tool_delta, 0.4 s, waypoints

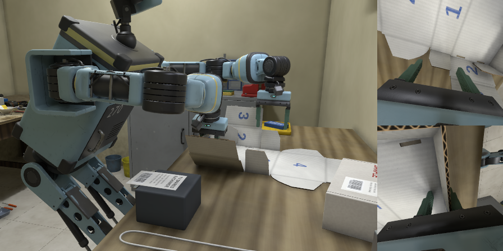R 73 336 1009, 3 98 21, -94 -4 33, 34. L 299 261 1072, -1 100 -1, -94 -1 35, 84. Base. Camera 353, 0 24 97, 100 0 0

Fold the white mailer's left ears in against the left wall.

R505499516496501501501 L505502545499499505500 B500500500
